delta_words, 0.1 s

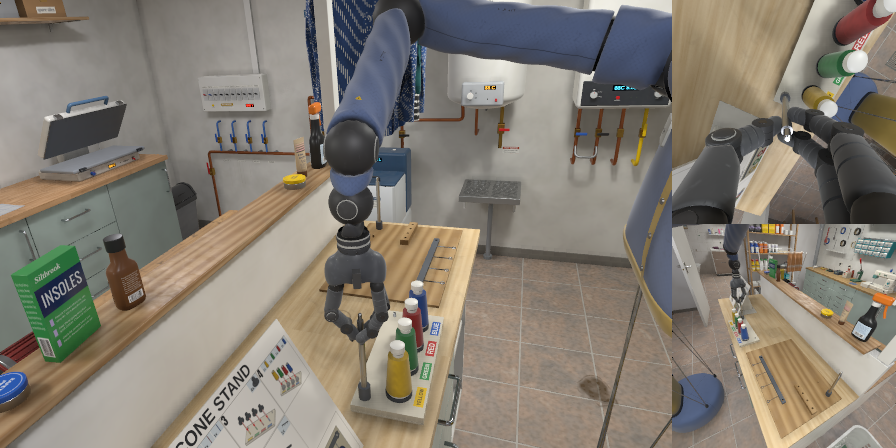R 5 543 744, 0 100 0, 100 0 3, 0, tips 0 -12 176, 15 13 178, -15 2 176. Base. Camera 1600, -3 39 92, 100 7 0

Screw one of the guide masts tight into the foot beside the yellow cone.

R right 1 near 1 cw 23t500511495i500492496m500498499 B500500500
